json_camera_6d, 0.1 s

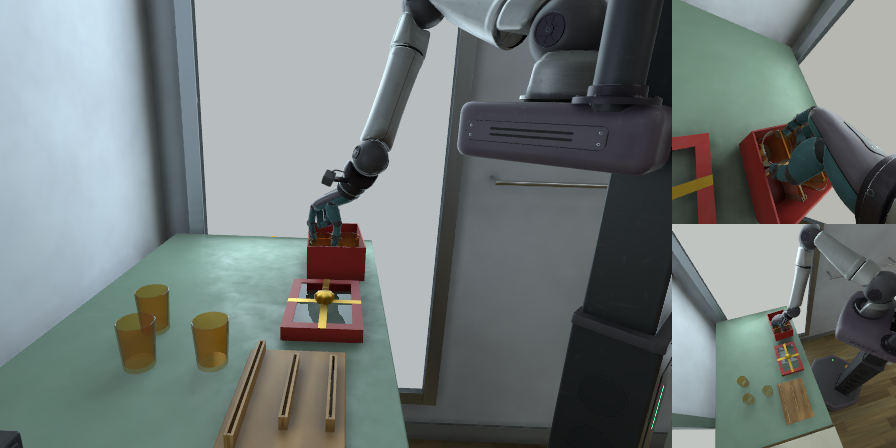R -29 37 1022, -5 97 26, -74 -21 64, 32, tips 14 15 124, 16 79 126, 6 45 62, -10 43 56, -22 42 51. Base. Camera 1210, 3 -96 -28
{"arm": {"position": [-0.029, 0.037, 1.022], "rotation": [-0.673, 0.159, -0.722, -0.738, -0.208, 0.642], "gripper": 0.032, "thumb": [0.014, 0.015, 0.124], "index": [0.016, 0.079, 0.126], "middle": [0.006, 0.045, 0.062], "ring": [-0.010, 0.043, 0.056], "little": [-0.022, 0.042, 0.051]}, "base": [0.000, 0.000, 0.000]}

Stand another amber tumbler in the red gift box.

{"arm": {"position": [-0.029, 0.042, 1.023], "rotation": [-0.674, 0.159, -0.722, -0.738, -0.209, 0.642], "gripper": 0.017, "thumb": [0.015, 0.031, 0.122], "index": [0.016, 0.065, 0.124], "middle": [0.006, 0.045, 0.062], "ring": [-0.010, 0.043, 0.056], "little": [-0.021, 0.042, 0.051]}, "base": [0.000, 0.000, 0.000]}
